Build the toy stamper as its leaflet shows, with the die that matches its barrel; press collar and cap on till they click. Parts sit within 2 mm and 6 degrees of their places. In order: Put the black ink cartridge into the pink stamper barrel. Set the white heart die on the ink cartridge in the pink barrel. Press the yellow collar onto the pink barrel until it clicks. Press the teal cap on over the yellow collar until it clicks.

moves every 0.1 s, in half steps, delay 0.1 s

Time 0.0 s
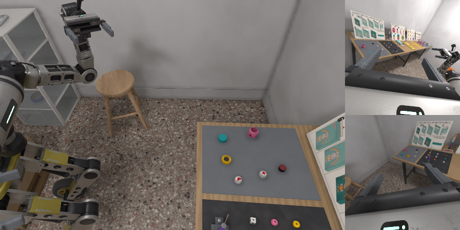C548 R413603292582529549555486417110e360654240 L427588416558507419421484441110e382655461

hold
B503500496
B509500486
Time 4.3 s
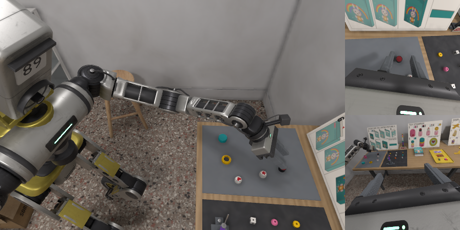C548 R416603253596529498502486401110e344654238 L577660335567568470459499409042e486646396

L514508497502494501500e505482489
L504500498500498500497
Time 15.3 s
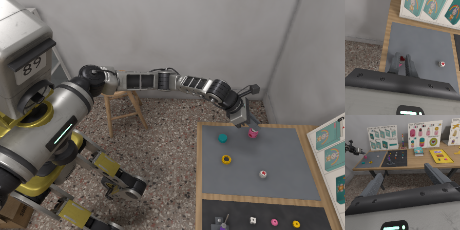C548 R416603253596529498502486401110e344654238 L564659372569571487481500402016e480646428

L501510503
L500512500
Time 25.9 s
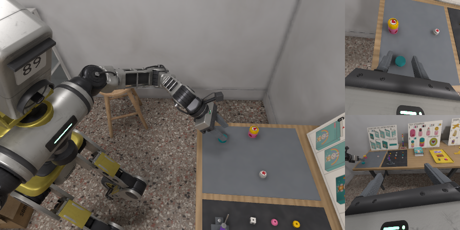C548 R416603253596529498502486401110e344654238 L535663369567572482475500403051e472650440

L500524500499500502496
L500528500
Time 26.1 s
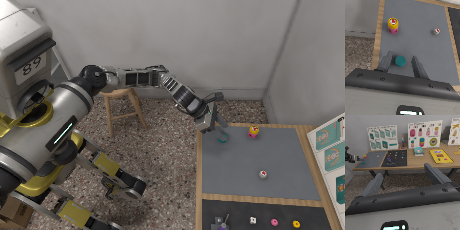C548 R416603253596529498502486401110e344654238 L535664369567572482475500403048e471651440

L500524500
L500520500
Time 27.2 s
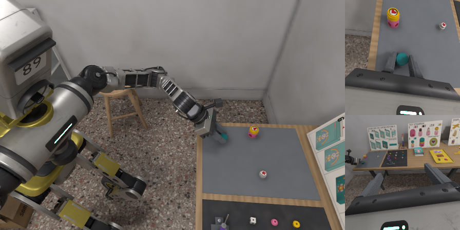C548 R416603253596529498502486401110e344654238 L535670369567572482475500403032e470653441

L502488501
L504468501
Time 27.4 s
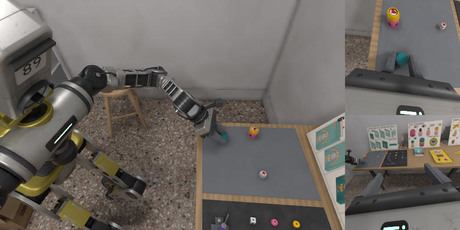C548 R416603253596529498502486401110e344654238 L535670369567572482475500403032e470653441

L521452502
L543442505502496501500
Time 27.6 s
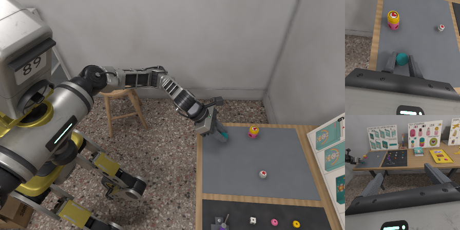C548 R416603253596529498502486401110e344654238 L535667369567572482475500403032e470652441

L559452506502494501500
L563476507500492500500
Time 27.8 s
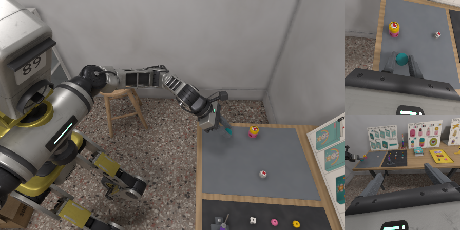C548 R416603253596529498502486401110e344654238 L540661369567573483476500403032e473649438

L556494507499492497500
L543498505499494497500
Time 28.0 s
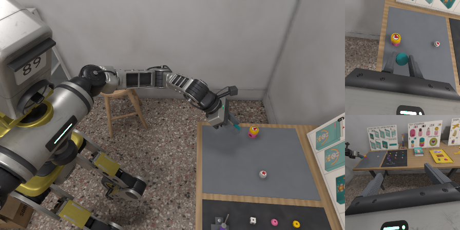C548 R416603253596529498502486401110e344654238 L547658370567573485478500402032e476648434

L525500502
L511500502500498500500
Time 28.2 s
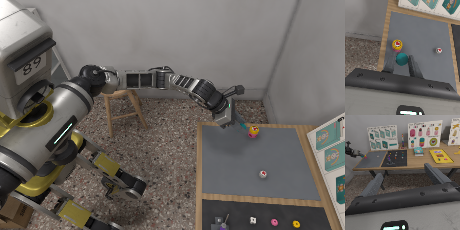C548 R416603253596529498502486401110e344654238 L552658370568572487481500402032e478648432

hold
hold
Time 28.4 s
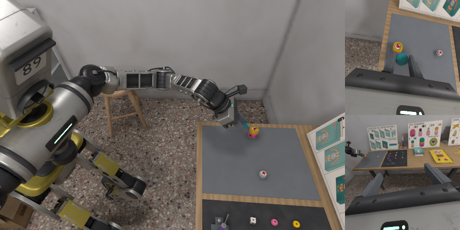C548 R416603253596529498502486401110e344654238 L553658371568572487481500402032e478648432

hold
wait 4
L519502503
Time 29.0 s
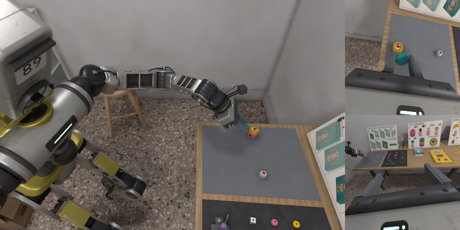C548 R416603253596529498502486401110e344654238 L553658371568572487482500402032e478648432

L540502508
L545502509
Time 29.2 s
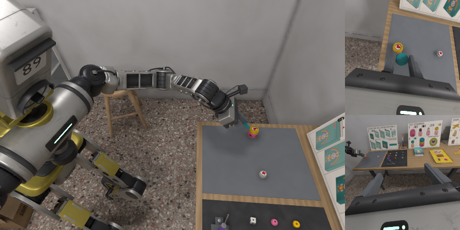C548 R416603253596529498502486401110e344654238 L554658371568572487482500402032e478648431

L540502508
L530504506
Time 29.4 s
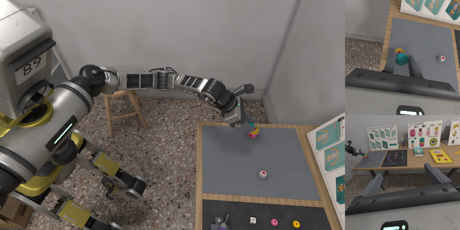C548 R416603253596529498502486401110e344654238 L560658372568573487482500402032e479647429

L518506502
L506508502
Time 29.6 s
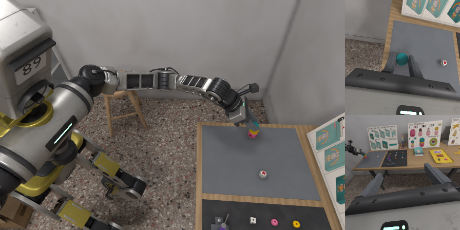C548 R416603253596529498502486401110e344654238 L563659373568573487482500402032e480647428

L502510501
L500512500
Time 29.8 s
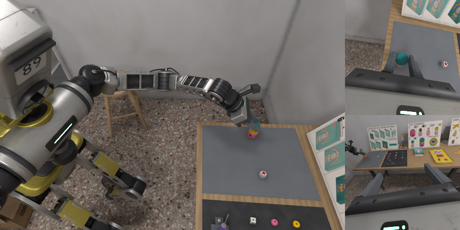C548 R416603253596529498502486401110e344654238 L564660373568572487481500402032e480647428

L500512500
L500512500
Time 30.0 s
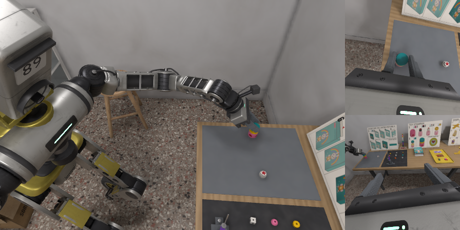C548 R416603253596529498502486401110e344654238 L564661373568572487482500402032e480647428

L500512500
L499516502
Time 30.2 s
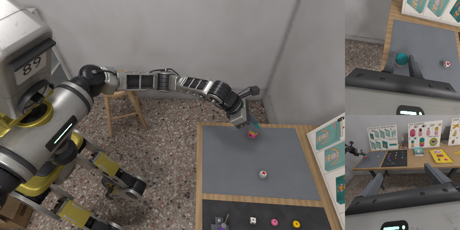C548 R416603253596529498502486401110e344654238 L564662373568572487481500402032e480648428

L499520502
L500520500
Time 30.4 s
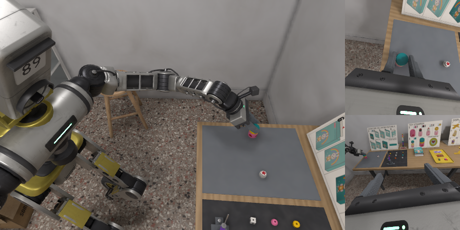C548 R416603253596529498502486401110e344654238 L564662373569571487482500402032e479648429

hold
hold
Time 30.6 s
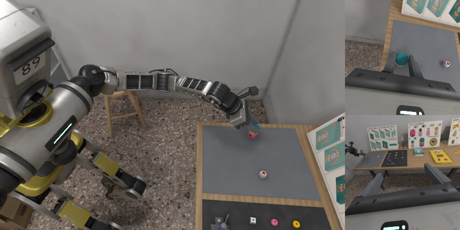C548 R416603253596529498502486401110e344654238 L564662373569571487481499402032e479648429

L499512502
L499502502
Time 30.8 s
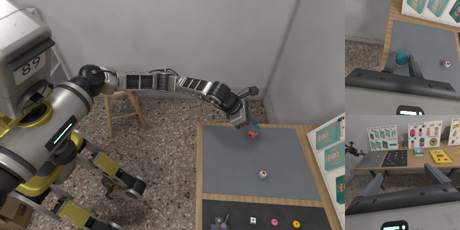C548 R416603253596529498502486401110e344654238 L564662373569571487481499402032e479648429

L499496502
L500490500
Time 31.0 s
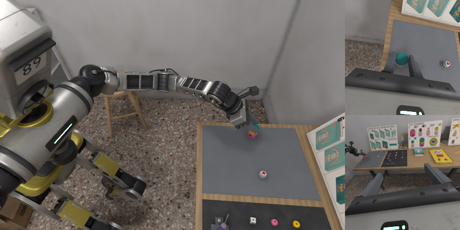C548 R416603253596529498502486401110e344654238 L564662373568572487482500402032e479648429

L500490500
L500494500
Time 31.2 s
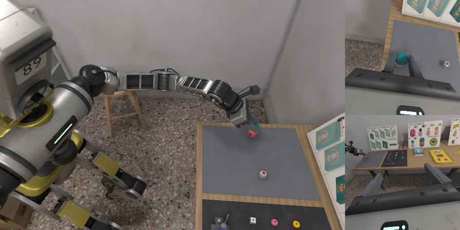C548 R416603253596529498502486401110e344654238 L564661373568572487482500402032e480647428

hold
hold
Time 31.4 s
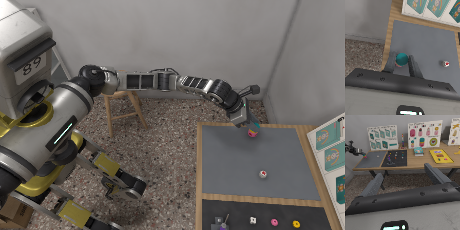C548 R416603253596529498502486401110e344654238 L564660373568572487482500402032e480647428

hold
L500508500
L500514500500500500517
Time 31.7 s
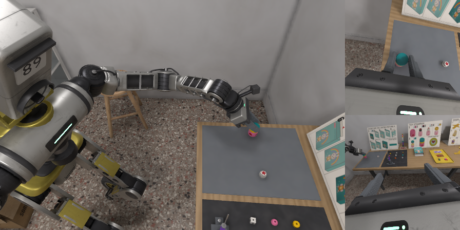C548 R416603253596529498502486401110e344654238 L564660373568572487482500402032e480647428

hold
hold
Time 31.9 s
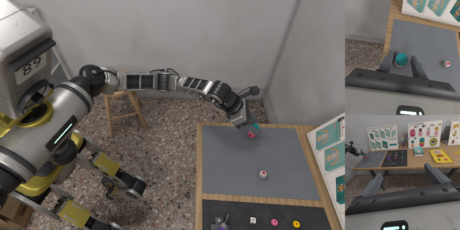C548 R416603253596529498502486401110e344654238 L564662373568572487482500402049e480648428

hold
L500498500500500500503
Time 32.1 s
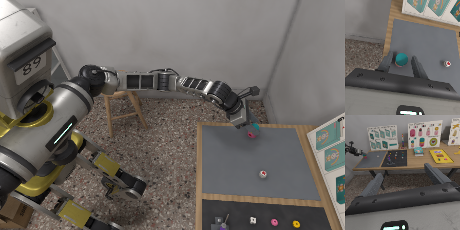C548 R416603253596529498502486401110e344654238 L564662373568572487482500402049e480648428

L500478500
L494454501500500500508
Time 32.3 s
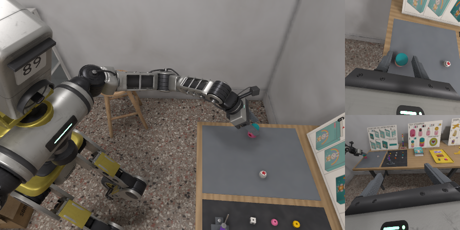C548 R416603253596529498502486401110e344654238 L564662373568572487482500402052e480648428

L473434504
L453426509500500500507
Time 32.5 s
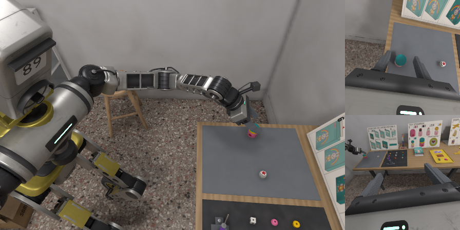C548 R416603253596529498502486401110e344654238 L563656373568572487482500402060e480646428

L444432511
L450446510
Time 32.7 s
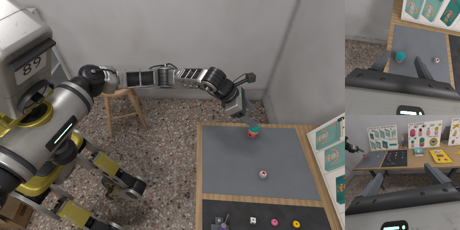C548 R416603253596529498502486401110e344654238 L557647374568572487482500402067e481643430

L462460506
L475474505
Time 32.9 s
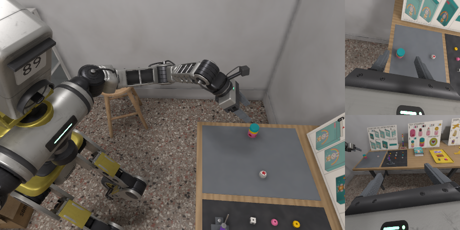C548 R416603253596529498502486401110e344654238 L552642375568572487482500402067e480641432

L486488503
L496496502500500500503
